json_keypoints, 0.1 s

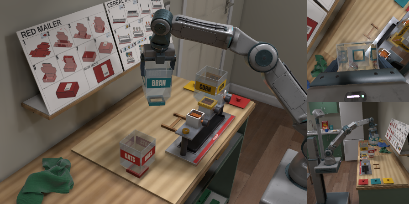R 674 139 374, 17 -18 -97, -74 -67 0, 100. Base. Camera 52 1110 967, 46 -71 -54, -82 -56 4
{"arm": {"points": [653.4, 160.7, 489.9, 717.8, 179.5, 373.8, 629.4, 98.7, 373.5]}, "base": [0.0, 0.0, 0.000]}

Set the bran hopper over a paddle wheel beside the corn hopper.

{"arm": {"points": [641.4, 135.3, 490.1, 705.0, 130.7, 373.6, 602.7, 80.8, 375.3]}, "base": [-0.1, 0.0, 0.000]}
